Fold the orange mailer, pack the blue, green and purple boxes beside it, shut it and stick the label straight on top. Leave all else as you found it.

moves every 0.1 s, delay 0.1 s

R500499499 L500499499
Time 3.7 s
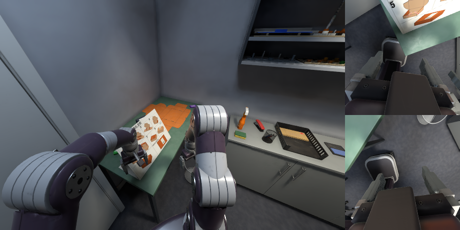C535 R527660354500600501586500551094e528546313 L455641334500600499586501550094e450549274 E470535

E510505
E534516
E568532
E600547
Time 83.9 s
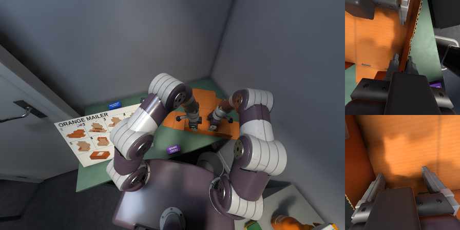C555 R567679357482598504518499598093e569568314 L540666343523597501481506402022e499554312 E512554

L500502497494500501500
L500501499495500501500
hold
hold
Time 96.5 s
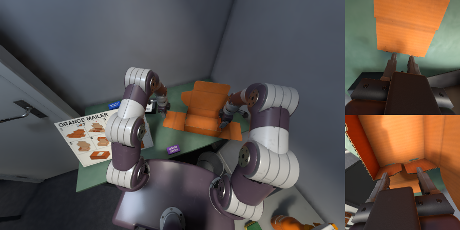C555 R585661354502600505522494597069e570555304 L485673375503600499479499402029e475562332 E512554

L491524506501501504500
L498519503
L500514501
L501508501
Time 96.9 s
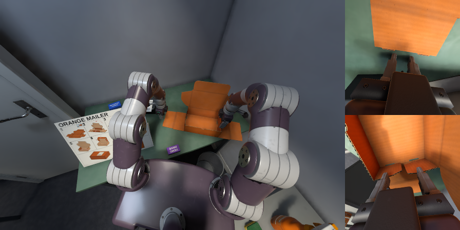C555 R585661354502600505522494597069e570555304 L482680376500600499478499403029e475567335 E512554

L501503501
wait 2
L504502497501501500500
L507501493501503500500
L508501493501503500500
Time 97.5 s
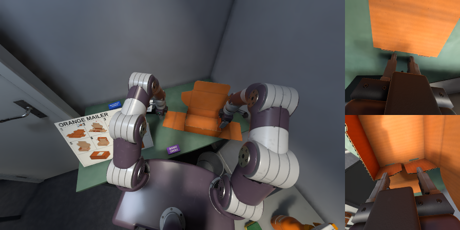C555 R585661354502600505522494597069e570555304 L483681376500600500477500403029e476567335 E512554

L506500497502501499500
L503498500507500498500
L503497500511499497500
L502496500511495497500
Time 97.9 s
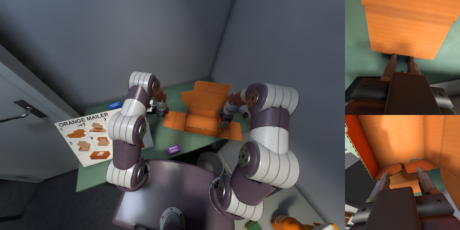C555 R585661354502600505522494597069e571555304 L484680374501600507475508403029e476564332 E512554

L502496499508491497500
L502494499506492498500
L502492500505496499500
Re502507505 L504489501504499499500e501489495
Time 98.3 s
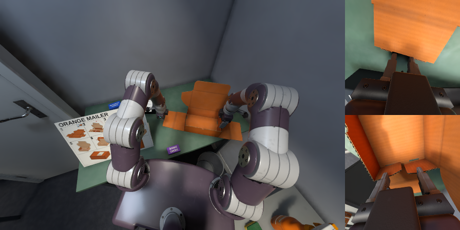C555 R585661354502600505522494597069e571555304 L484679374503598519485519403029e476562330 E512554

L504488501504499499500
L503489501502493497500
L503490501500486494500
L504488501498483492500
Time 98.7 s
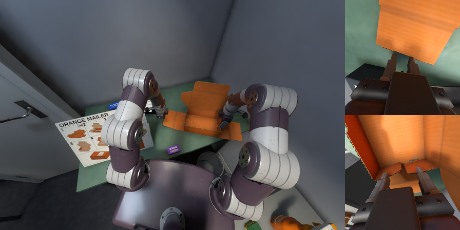C555 R585662354502600505522494597069e570556304 L485674374504597524492524403029e475557327 E512554

R500511500 L506486501498483491500
L509485500497483490500
L512486500497483489500
L515488499496484489500
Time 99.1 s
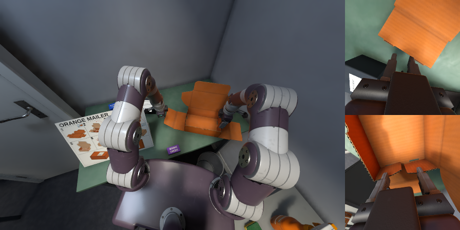C555 R585662354502600505522494597069e570556304 L486669373511597522519520404029e473554324 E512554

L518489499496484489500
L520493498495484489500
L522497498494485489500
L525501497492485489500
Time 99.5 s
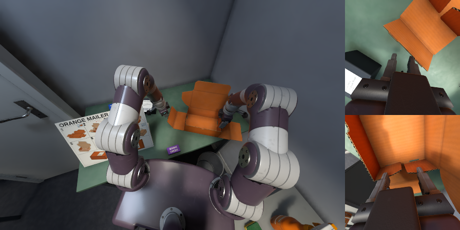C555 R585662354502600505522494597069e570556304 L493665372520596520542510410029e473553322 E512554

L526504497490485490487
L521514497488485491500
L514524498488485493471
L506532500488485495500
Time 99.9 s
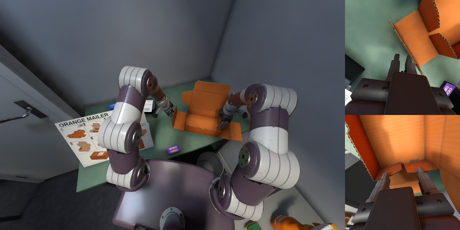C555 R584662354502600505522494597069e570556304 L501669370529595511561491421001e476558327 E512554

L501534501488486497500
L500523502492491498500
hold
L500500501501499500500
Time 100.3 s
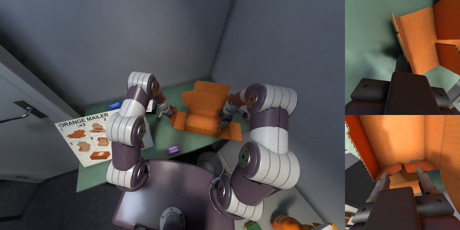C555 R584662354502600505522495597069e570556304 L502680370532595503572478434000e476566333 E512554

hold
hold
hold
hold
L502500501
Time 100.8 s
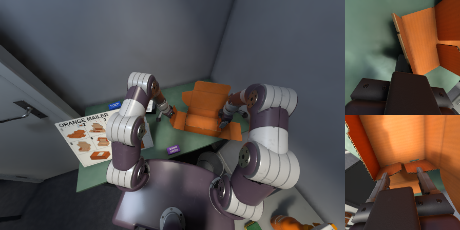C555 R584662354502600505522495597069e570556304 L501679370532595504572479434000e476566332 E512554

L503500501
hold
hold
hold
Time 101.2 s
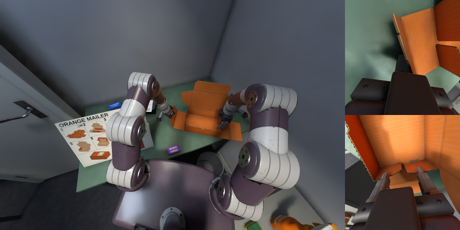C555 R584662354502600505522495597069e570556304 L502679371532595504572479434000e476566332 E512554

R501509499 L505490502498496498500
R501507499 L510479503496491497500
L515472501495489496500
L519472496495488496513
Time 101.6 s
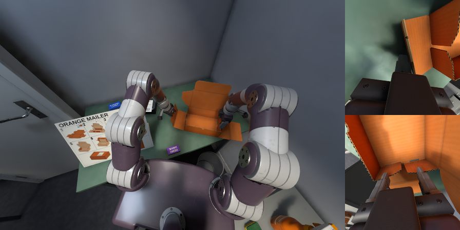C555 R584662354501600505522495597069e570556303 L505672371535594503578473443000e476561330 E512554

L523474495495488496500
L525479494495488495513
L527486494495488495500
L529491493494489495510
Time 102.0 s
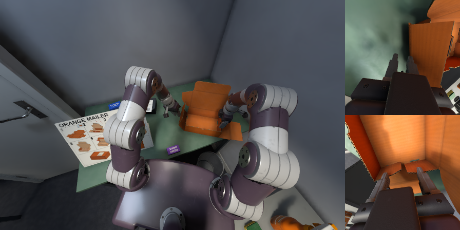C555 R584662354501600505522495597069e570556304 L514663369540592504585465460024e479556326 E512554

L529496494494489495500
L529499495495489496520
L531503497497492499500
L533503498499497502500
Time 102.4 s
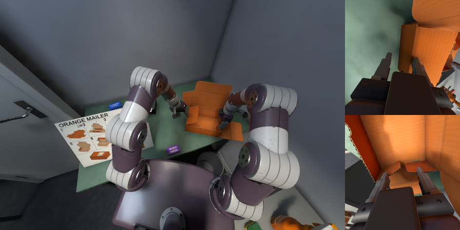C555 R585662354501600504522495597070e570556304 L524662367543590504587459474053e483556324 E512554

R500507499 L523504498
L511503499
hold
hold
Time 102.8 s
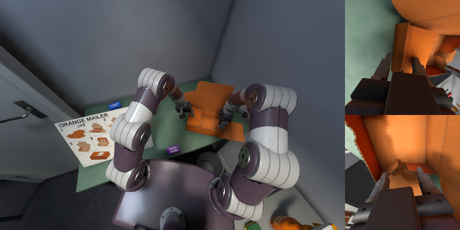C555 R584662354501600504522496597070e570556304 L531663367541591504589461475053e488558324 E512554

hold
L510510499502500508508
L518518500504499516500
L516522502507498518495
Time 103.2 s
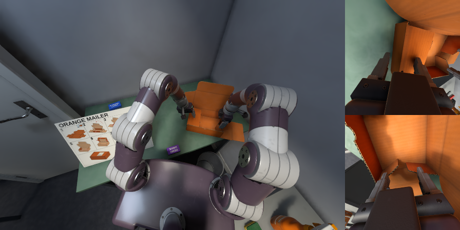C555 R585662354501600504522496598070e570556304 L534665367535594505591467475061e490558324 E512554

L507522505509498516488
L499518508511497515500
L496513509512497514492
L496507509513497510500
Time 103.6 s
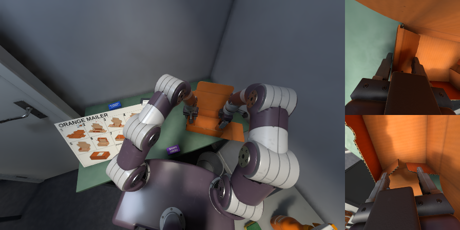C555 R584662354501600504522496597070e570556304 L536674369510598520597495476042e503564323 E512554

L497504508513497506500
L496501507512497505500
L496501507512498504488
L493501511515498502500
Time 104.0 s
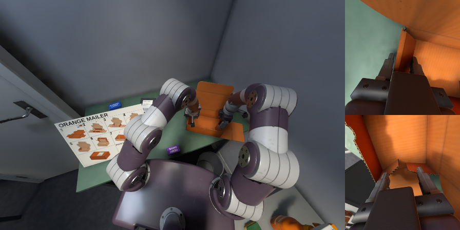C555 R584662354501600504522496597070e570556304 L534674372502593537598506479033e505565320 E512554

L491502512516498501491
L492504509512498501490
L494506506506498502490
L495507504502498502490
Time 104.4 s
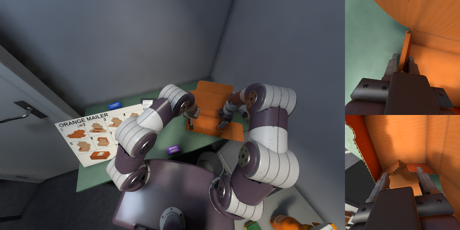C555 R584662355501600504522496597070e570556305 L533674375505587550598506480022e503568316 E512554

L496507504501498503490
hold
L498507503
hold
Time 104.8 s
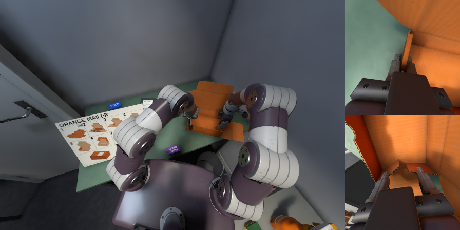C555 R584662354501600504522496597070e570556305 L533674376505586550598506480016e503568316 E512554

L498507503501497503494
hold
hold
hold
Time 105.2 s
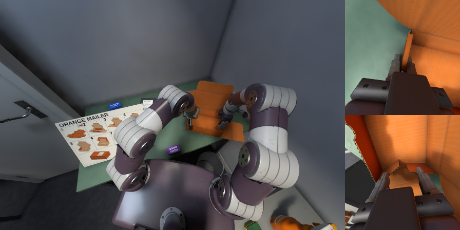C555 R584662354501600504522496597070e570556305 L533674376504586551598507480016e503568316 E512554

hold
hold
L498510503
L497513503
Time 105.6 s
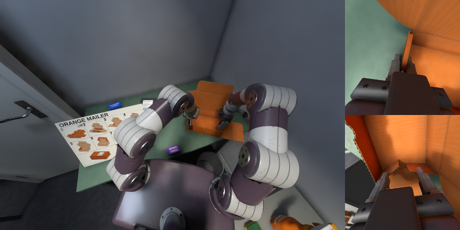C555 R584662354501600504522496597070e570556305 L533674376504586551598507480016e503568316 E512554

L496515503
L496516502
hold
hold
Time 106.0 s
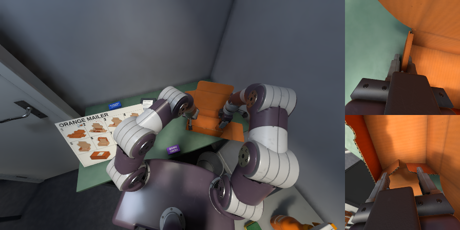C555 R584662355501600504522496597070e570556305 L533676376505586551598507479017e503570316 E512554

hold
hold
L496511501500497503510
L496509501
L498499503
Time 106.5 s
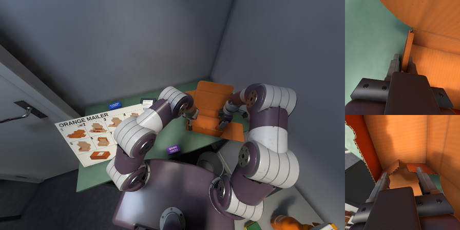C555 R584662354501600504522496597069e570556304 L532677376503586550598508480026e504570317 E512554

L499492502499498501503
L500485497493500500500
L501481490487502499497
L500481486483503498500
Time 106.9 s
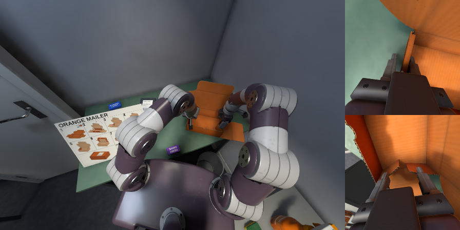C555 R584662354501600504522496597069e570556304 L532674375502588547598508481029e503567317 E512554

L498484487483502498500
L499490491488501498500
L500496496495501499500
hold
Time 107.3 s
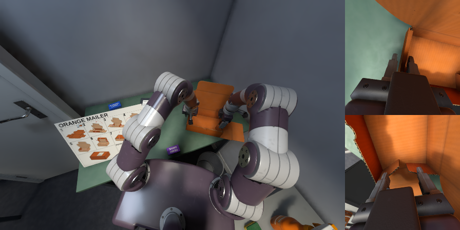C555 R584662354501600504522496597069e570556304 L532668370506596527597500477026e501558320 E512554

L500500500500500500480
hold
hold
L499501499
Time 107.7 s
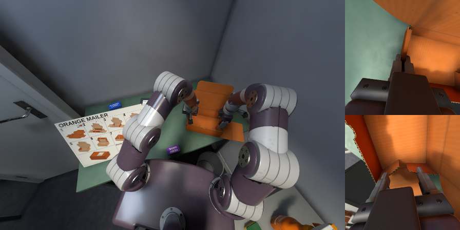C555 R584662354501600504522496597069e570556304 L532667370506596527597500476009e501558320 E512554

R501505499
R505495498 L499501499500499500496
R509486497 L498501499
R503486499 L494501500
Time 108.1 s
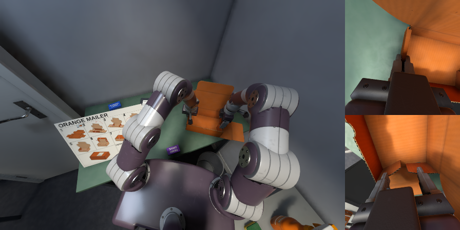C555 R586659353501600504522496597070e570555302 L531667370507596527597500476009e500558319 E512554

R492493501 L488501500
R482498503500499500500 L480501500499499500500
R477499504 L474501501499499500500
R474499504500498500500 L472501501499498500500
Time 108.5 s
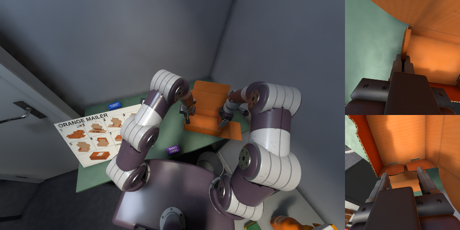C555 R580658354501600504521496598070e567553302 L525667370507596527597500477009e497556320 E512554

R474500503 L472501501
R474500504500499500500 L472501501500498501500
R475499504500499500500 L473501501
R475499504500498500500 L473501501
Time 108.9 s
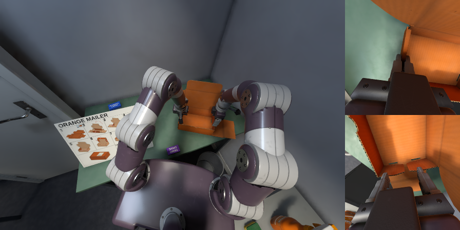C555 R570658356501600504519496598070e562553303 L514667371506596527598500480009e491554321 E512554

R475499504 L473501501499499500500
R480500503 L478501501499498500500
R485500502 L484501500
R492500501500499501500 L491501499
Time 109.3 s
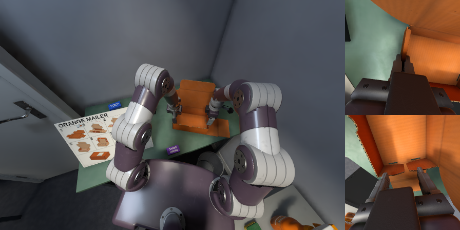C555 R562658357501600504518496598070e559554303 L506667372506596527598499481009e487553322 E512554

hold
R500499499
L499501499
hold
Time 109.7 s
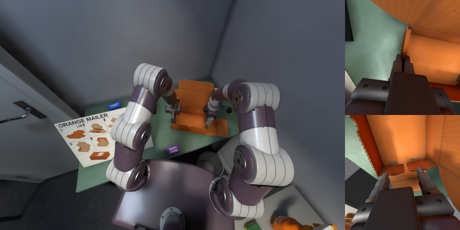C555 R561658358500600504517496598070e557554304 L505667372505596527598500481009e486553322 E512554

hold
hold
R499499498
hold
hold
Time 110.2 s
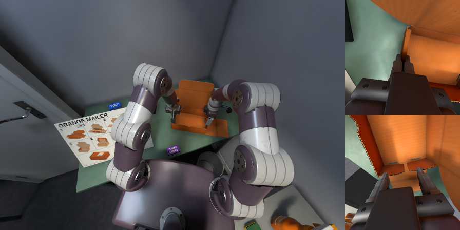C555 R561658357500600504517496598070e558554304 L505667372505596527598500481009e486553322 E512554

hold
L499501498500500500536
hold
hold
hold
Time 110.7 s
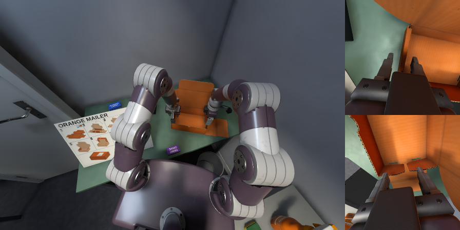C555 R561658357500600504517496598070e558554303 L505668372505596527598500481045e486553322 E512554

L500492500
L500481500
L500476499500504501500
L500481498499511501500
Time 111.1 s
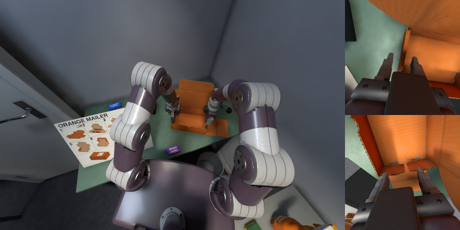C555 R561658357500600504517496598070e558554303 L505663372505596527598500481045e485551320 E512554

L502487498499517501500
L505487498499520501500
L508488496500520501500
L511491494500520501500
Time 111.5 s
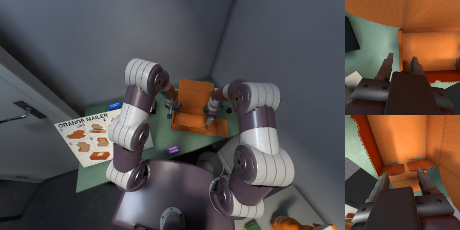C555 R561658357500600504517496598070e558554303 L507656371511596524589501455045e483546317 E512554

L514495493499520502540
L515497493499520502540
L515499494499519501528
L515501493499519500500
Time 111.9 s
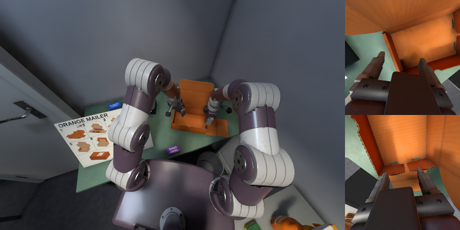C555 R561658357500600504517496598070e558554303 L513655369515597519573502431094e484546316 E512554

L515503493499519501500
L514505493500520501500
L511508494500520501500
L509511495499519501500
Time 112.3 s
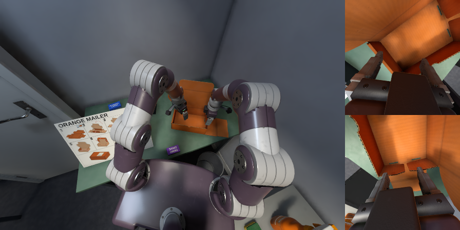C555 R561658357500600504517496598070e557554303 L518658366518597513550502414094e487548318 E512554

R507498499500500500460 L506512496499519501500
R521497500 L503513497500520500500
R535499499 L501514497500520500500
R544503497499500500500 L500515498500519501500
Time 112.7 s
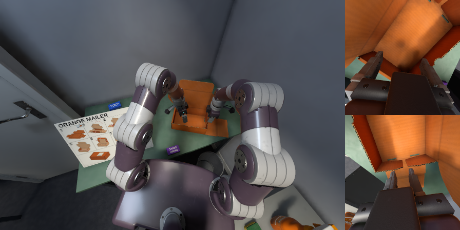C555 R569657357500600503517497598030e562554303 L520663365520598506524501403094e489553322 E512554

R547508496 L500515498499519501500
R547514494 L500515498499519501500
R546518492499501499500 L499515498500520501500
R545520491 L499515498500520501500
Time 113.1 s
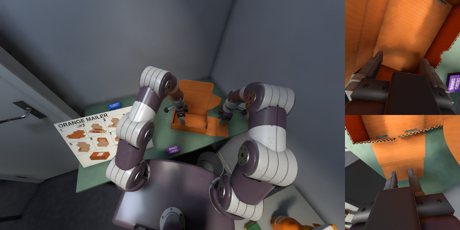C555 R588663355500600502518498598030e572558305 L520670364520598499496500400094e490558326 E512554

R544522490499500499500 L499515499500515501500
R542525491 L499515499500507501500
R532527493499500500500 L499513499500502500500
R517526496 L499509499
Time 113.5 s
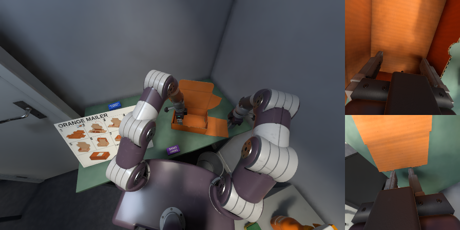C555 R605673352499600500518500598030e583567307 L520676364518598496482500402094e491563329 E512554

R505521498 L499508499
R500516499 L499509499
R499509499 L499510499
R499504500 L499510499
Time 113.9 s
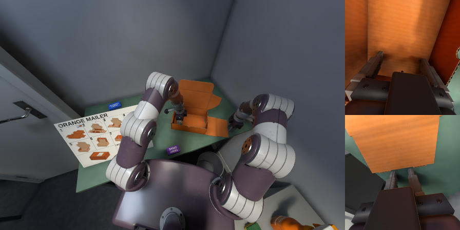C555 R606680351500600500518500598030e585572309 L520680364519598496482500402094e492566330 E512554

L499510499
hold
hold
R496501501499497500500
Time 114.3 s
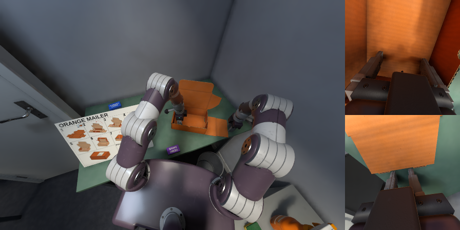C555 R606681352500600501518499598030e585572311 L520680365518598496482499402094e492567332 E512554

R494500502499495500500
R493500502500496500500
R494499501502498500500
R494498501507499499500
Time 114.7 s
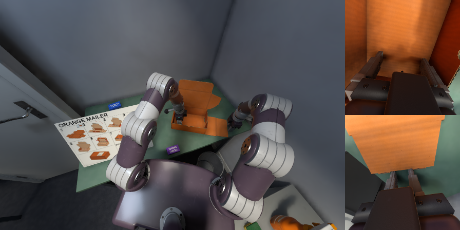C555 R605680353501600502513498599030e583572310 L519680365518598496482499402094e491567332 E512554

R494496500511500499500
R495496500511505499500
R495496499508510500500
R496494499506508500500
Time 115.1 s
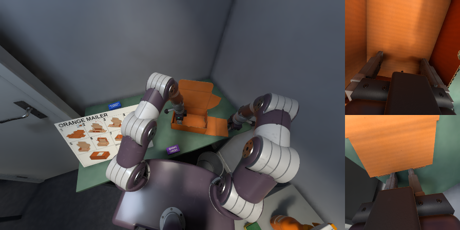C555 R605679353505599516520484597030e583567306 L520680365518598496482499402094e491567332 E512554

R496491500505503500500
R495489500504500500500
R494488501504501500500
R495488501503508503500
